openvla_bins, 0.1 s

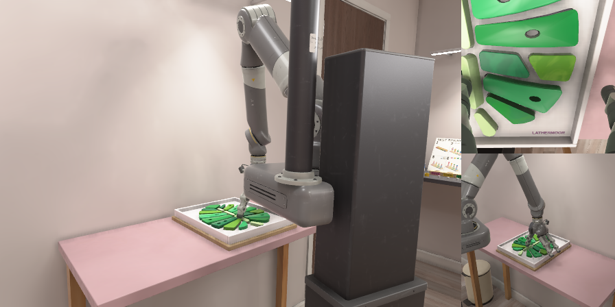R 108 209 1173, 2 99 15, 78 -11 62, 152, tips 0 -94 175, 30 125 156, 0 90 178, -30 125 157. Base. Camera 1259, 1 -99 -12

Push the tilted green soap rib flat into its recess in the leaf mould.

129 128 127 128 128 128 255 128 128 128 128 128 128 128 128 128 128 128 128 128 128 128
